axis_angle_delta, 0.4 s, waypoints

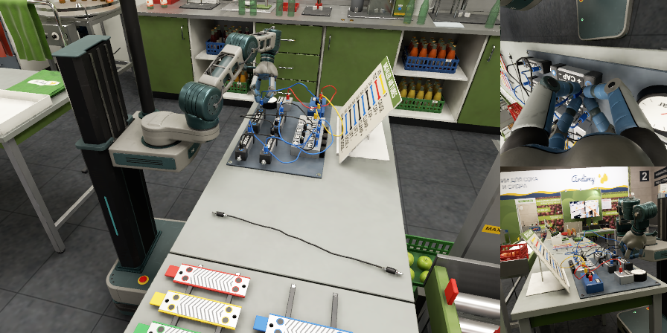R 389 318 940, -3 -58 -82, 74 54 -41, 14, tips 0 -21 156, 13 0 153, 0 13 153, -17 0 156. Base. Camera 563 -1046 1584, -13 80 -59, 99 16 -1

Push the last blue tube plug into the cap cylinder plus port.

position: 0.0 0.0 -1.2; gripper: 0.0; thumb: 0.0 0.5 -0.2; index: 0.0 0.0 0.0; middle: 0.0 0.0 0.0; ring: 0.7 0.0 -0.3
